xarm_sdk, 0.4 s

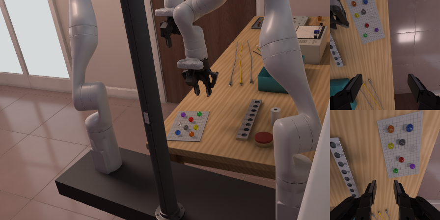R 376 93 146, 16 2 -99, -11 99 0, 35. L 488 240 263, 0 0 -100, 0 100 0, 85. Camera -741 -548 802, 70 52 -49, 52 -84 -14
right.set_servo_cartesian([376.0, 93.5, 145.7, 179.7, 9.1, -174.0])
right.set_gripper_position(352)
left.set_servo_cartesian([487.7, 240.4, 263.2, -180.0, 0.0, 180.0])
left.set_gripper_position(850)

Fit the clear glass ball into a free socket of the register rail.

right.set_servo_cartesian([320.7, 158.7, 110.1, 179.9, 12.9, -171.3])
left.set_servo_cartesian([487.6, 240.4, 263.3, -180.0, 0.1, 180.0])
